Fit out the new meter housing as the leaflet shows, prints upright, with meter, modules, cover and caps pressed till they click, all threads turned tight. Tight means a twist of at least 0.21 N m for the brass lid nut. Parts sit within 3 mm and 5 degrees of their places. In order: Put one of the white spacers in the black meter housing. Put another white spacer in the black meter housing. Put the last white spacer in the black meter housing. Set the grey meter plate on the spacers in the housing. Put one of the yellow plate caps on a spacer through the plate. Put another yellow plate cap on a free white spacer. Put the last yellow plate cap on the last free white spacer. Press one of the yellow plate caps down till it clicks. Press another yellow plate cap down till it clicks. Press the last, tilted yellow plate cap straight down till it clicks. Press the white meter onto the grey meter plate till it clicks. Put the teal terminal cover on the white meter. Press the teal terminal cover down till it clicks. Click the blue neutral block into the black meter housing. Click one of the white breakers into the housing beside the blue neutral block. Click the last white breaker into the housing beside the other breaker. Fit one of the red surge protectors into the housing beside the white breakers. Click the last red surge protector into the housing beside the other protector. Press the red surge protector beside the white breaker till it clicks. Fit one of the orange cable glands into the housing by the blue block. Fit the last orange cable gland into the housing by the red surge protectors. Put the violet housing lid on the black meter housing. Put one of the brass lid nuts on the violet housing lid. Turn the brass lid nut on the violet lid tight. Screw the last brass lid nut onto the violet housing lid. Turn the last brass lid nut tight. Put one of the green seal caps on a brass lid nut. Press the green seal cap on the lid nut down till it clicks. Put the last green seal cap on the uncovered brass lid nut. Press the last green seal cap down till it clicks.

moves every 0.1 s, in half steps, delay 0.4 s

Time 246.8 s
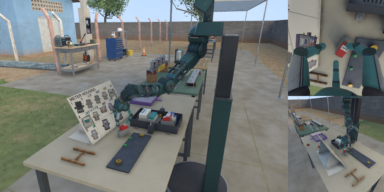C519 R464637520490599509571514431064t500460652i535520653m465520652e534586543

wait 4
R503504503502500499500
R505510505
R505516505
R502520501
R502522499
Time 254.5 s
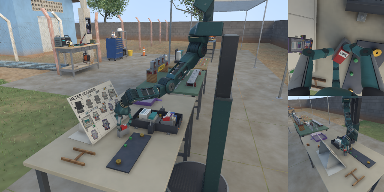C519 R464643521490599510571514431037t500484646i527516652m472516652e535586544

R502448499e500456500
R500452500e500456500
R500456500e498456501
R501460502e498456501
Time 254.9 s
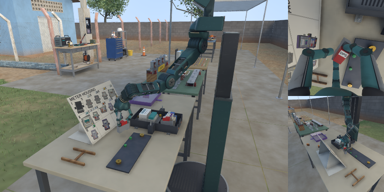C519 R465633521490599510571514431037t500484646i527516652m472516652e535577544

R501470502e498456501
hold
R500496500
hold
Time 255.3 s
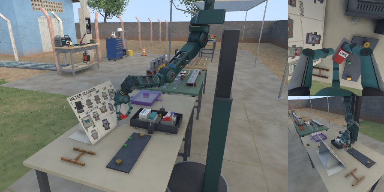C519 R465623521490599510571514431037t500484646i527516652m472516652e535568544

hold
hold
hold
hold
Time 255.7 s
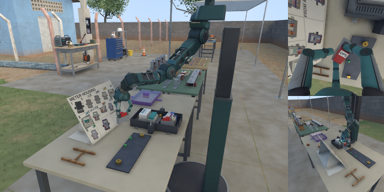C519 R465622521490599510571514431037t500484646i527516652m472516652e535565544

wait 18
R504504499492512502500
R510510497485524504500
R513518496477540508500
R516526498470554513500
R516530499465566516500
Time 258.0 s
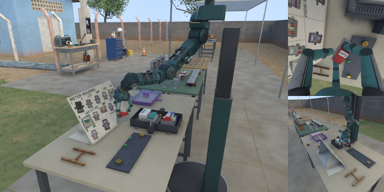C519 R465622521490599508568513428037t500484646i527516652m472516652e535565544

R517530501464574519500
R516526504466578518500
R514522506466578518500
R512516505464578519500
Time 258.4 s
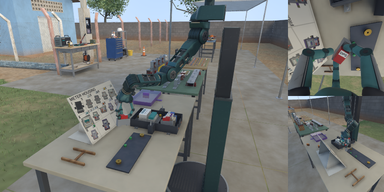C519 R468628520481598493535500406037t500484646i527516652m472516652e538571547

R514510504464578519500
R517504501461576517500
R519498495461574515500
R523492492458574514500
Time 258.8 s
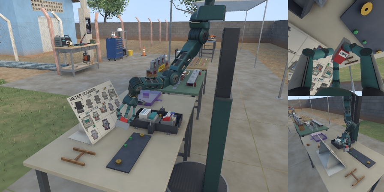C519 R470632521460590484480475405037t500484646i527516652m472516652e543578552

R528488490455574511500
R535486490454574507500
R541484492453576503500
R551482496453576497500
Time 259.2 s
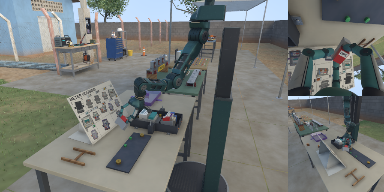C519 R474632520441580487439446441037t500484646i527516652m472516652e550584556

R558482500454574492500
R566482504457574487500
R572484511458574483500
R576486518460576478500
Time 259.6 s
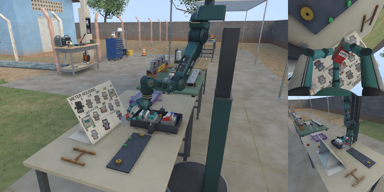C519 R483629518435576496424435503037t500484646i527516652m472516652e557590561

R577488524462576475500
R579488528464576475500
R580488531465576472500
R579486530467576470500
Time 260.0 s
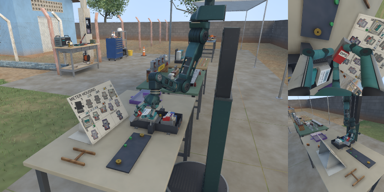C519 R499625521446584505436455562037t500484646i527516652m472516652e566595567

R576484526468574469500
R561486518474558474500
R544490510480544481500
R537492506482538482500
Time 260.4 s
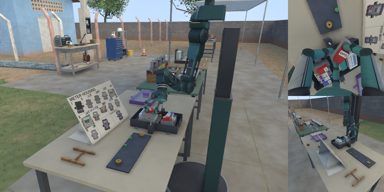C519 R516623527468595506476486596037t500484646i527516652m472516652e576599575

R537492506481536483500
R537498504481536483500
R536506502481532485500
R523510502488520489500
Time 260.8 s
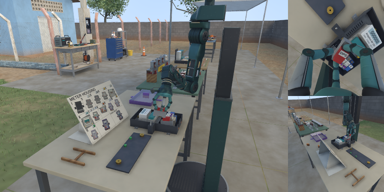C519 R528620530485599498512504599037t500484646i527516652m472516652e583600581

R509512502496508495500
R500508500
R498504501
R498502501
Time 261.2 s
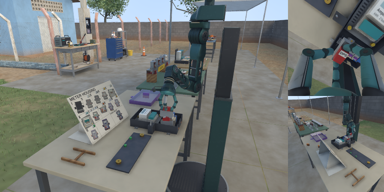C519 R535621530495599487535514593037t500484646i527516652m472516652e590601586

hold
hold
hold
hold
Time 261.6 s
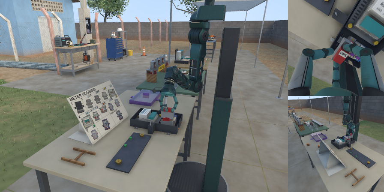C519 R535622530496599487536514592037t500484646i527516652m472516652e591601587

hold
hold
hold
hold
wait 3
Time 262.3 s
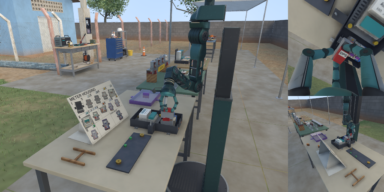C519 R535622530495599487536514592037t500484646i527516652m472516652e591601587

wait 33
R500502500502500499500
R499508502506498498500
R499526502
R500544500502500499500
R502554499
R502552501
R501552502
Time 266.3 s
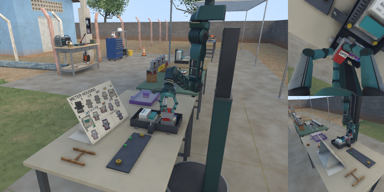C519 R535625530496599490535511593037t500484646i527516652m472516652e591601587

R500550500
R500536500
R500518500
R500510500
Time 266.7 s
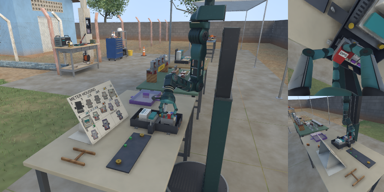C519 R535637530496599490535511593037t500484646i527516652m472516652e595601590

R500510500
hold
hold
hold
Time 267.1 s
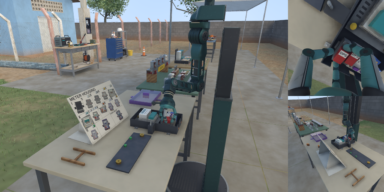C519 R535642530496599490535511593037t500484646i527516652m472516652e596600591

hold
hold
R500502500
hold
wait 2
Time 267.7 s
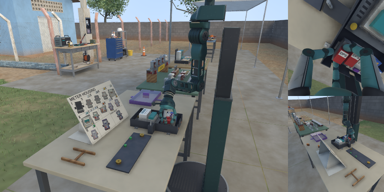C519 R535643530496599490535511593037t500484646i527516651m472516652e596600591

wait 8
R500504500t500504498i472484485m529483485
R500508500t500514492i461477473m540477473
R500512500t500515491i459476471m541476471
R500516500t500510494i460477472
R500520500t500500501i462478475m538478475
R500524500t500494504i468482482m532482482
R500528500t500492505i472484486m529484486
R500534500
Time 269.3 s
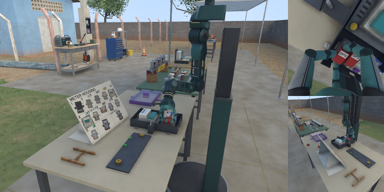C519 R535643530496599490535511593028t500495640i527515651m473516651e596600591

R499536498t500500499i469482484m531482484
R497502497t500509494i461478476m539477476
R498502499t500511493i460477474m540477475
R497504497t500507496i460477473m541477473
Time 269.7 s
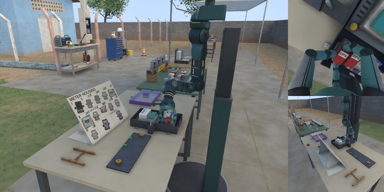C519 R535644530496599490536511593033t500489644i527515650m472516650e596600591

Rt500502500i460477473
Rt500501500
Rt500501499
R498502499500500500500t500500499i462478475m539478475
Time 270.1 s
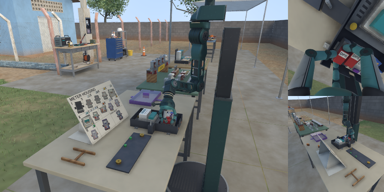C519 R535644531497600491536510593028t500496640i527515650m472516650e596601591

hold
hold
hold
Rt500501500i465480479m536479479
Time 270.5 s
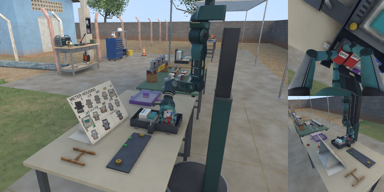C519 R535644531496599490536510593028t500495640i527515650m472516650e596600591

Ri483490493m518490493
Rt500499500i500500501m500500501
Ri501500500
Rt500498500i501501500m499500500
Rt500497501i501501500m499500500
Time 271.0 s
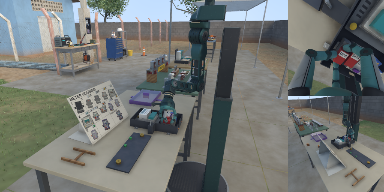C519 R535644531496599490536510593030t500495641i527516651m471517651e596600591

Rt500496501i502501500m497501500
Rt500479508i509505501m491505501
R500502500t500475509i511506501m489506501
Rt500476509i512507502m488507502
Rt500485505i511506502m489506502
Ri509505502m491505502
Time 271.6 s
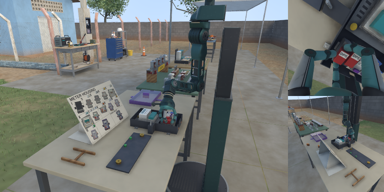C519 R535644530496599490536510593036t500491641i529517651m469518651e596600591

Rt500496501m492505502
R502502501t500498500i507504501
R502496501t500498500m493504501
R502488501i504502501
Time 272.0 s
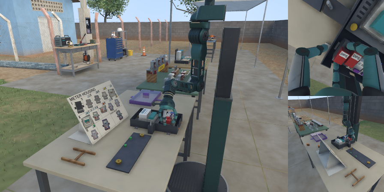C519 R535643530496599490536511593067t500463652i538522652m462522652e596600590

R500476500i495497500m499500500
R500478500i492495499m506496499
Ri491495499m509495499
Rm509495499
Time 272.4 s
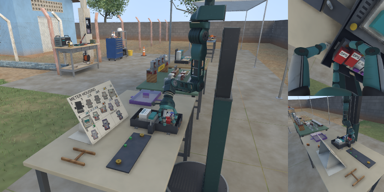C519 R535642530496599490536510593078t500460652i544526653m456526653e596601590

hold
Rt500503500
Rt500522501
Rt500527497
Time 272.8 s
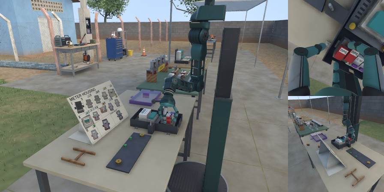C519 R535639530496599490536510593069t500460652i537521652m461523652e595601590

Rt500536485
Rt500539472
Rt500534472
Rt500525475
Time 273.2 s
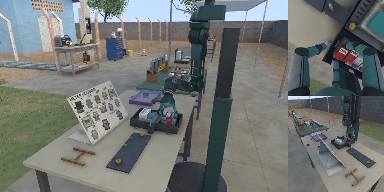C519 R535639530496599490536510593057t500471653i535520652m465520652e595601590

Rt500517480
Rt500509484
hold
hold
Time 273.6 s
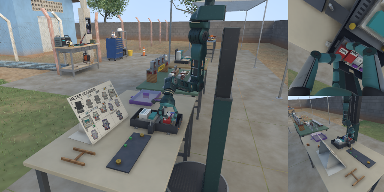C519 R535639530496599490536510593049t500517625i535520652m465520652e595601590

R501492502499500498500t500500497
R500484506501498496500
R497484518504498491500t500500499
R497490528506498484500
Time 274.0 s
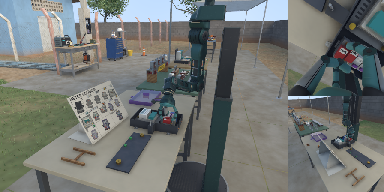C519 R535639530496599490536510593057t500529607i535520652m465520652e595601590

R497496528505498482500t500500501
R496500524504498484500t500500501
R498500515503500489500t500500501
R498500509
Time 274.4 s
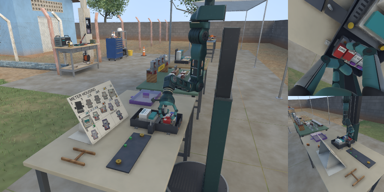C519 R535636533501600492535507593057t500529605i535520652m465520652e593601588

R502500506501500498500t500500501
hold
R500500500
hold
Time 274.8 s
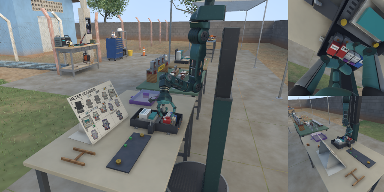C519 R535636537511599494535501594058t500529606i535520652m465520652e590601586

hold
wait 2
R501504502
R501508502500498500500
R500514500
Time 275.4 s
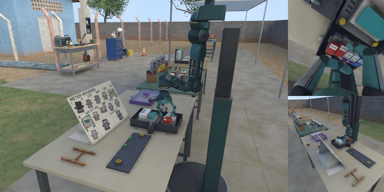C519 R535636538512599495535501594058t500529607i535520652m465520652e590601586

R500518500
R501520502
R500520500
R500514500
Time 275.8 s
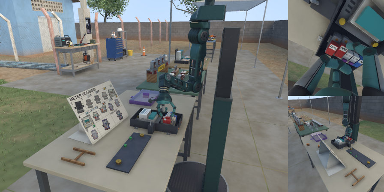C519 R535637538512599495534501594058t500529607i535520652m465520652e590601586

R500506500
hold
hold
Ri492495500m508495500
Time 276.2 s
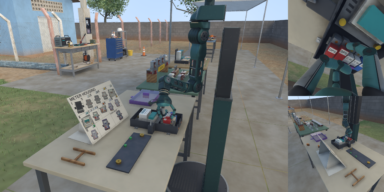C519 R535642538512599495534501594058t500529607i535520652m465520652e591601587

Ri488493500m512493500
hold
Ri492496500m507496500
Ri489493498m511493499
Ri484491496m516491497
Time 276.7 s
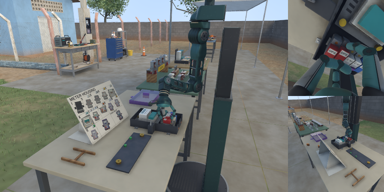C519 R535642538512599495534501594053t500529607i532519652m468519652e591601587

Ri481489494m520489495
Ri477487491m522487492
Ri475486489m525486489
hold
hold
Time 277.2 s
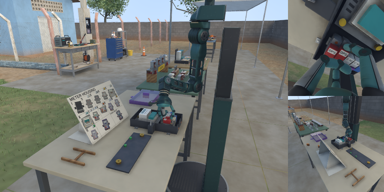C519 R535642538512599495534501594046t500529607i528516654m472516655e591601587

R500498500
R502494499501500502500
R506490498502500506500
R510488497501502512500
R513492496500502515500
